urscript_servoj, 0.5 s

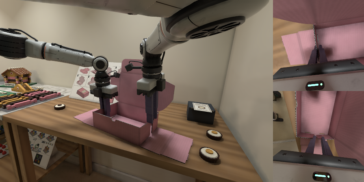R joints 98 25 -106 66 96 -74 -50, 623 -181 79, 17 0 -99, 99 1 17, 25. L joints 89 4 -104 50 94 -75 47, 609 51 16, 11 0 -99, 2 -100 0, 9. Torso joints 372. Base. Camera 181 -379 301, 83 51 -24, 53 -84 4
servoj([1.7135, 0.4378, -1.8489, 1.1557, 1.6688, -1.2930, -0.8705]) # right
rq_move(205) # right
servoj([1.5618, 0.0777, -1.8191, 0.8807, 1.6450, -1.3010, 0.8242]) # left
rq_move(238) # left
set_torso([0.372])
set_base([0.000, 0.000, 0.0000])

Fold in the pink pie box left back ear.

servoj([1.7403, 0.4388, -1.8250, 1.1426, 1.6898, -1.3441, -0.8807]) # right
rq_move(204) # right
servoj([1.5613, 0.0842, -1.8203, 0.8899, 1.6420, -1.2970, 0.8281]) # left
rq_move(255) # left
set_base([0.000, 0.000, -0.0002])
